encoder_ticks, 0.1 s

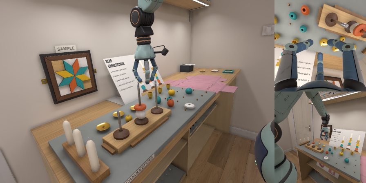R joints 4 24 102 2 47 -82, 479 -32 969, -1 1 -100, 22 97 1, 45, tips 0 -31 147, 26 15 147, -26 15 147. Torso joints 287. Base. Camera 87 421 1109, 68 -67 -31, -72 -69 -9
2095,2327,3211,2065,2579,1112,45,0,-31,147,26,15,147,-26,15,147,287,0,0,2048

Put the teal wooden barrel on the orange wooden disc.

2150,2366,3206,2069,2542,1002,45,0,-31,147,26,15,147,-26,15,147,287,0,0,2048
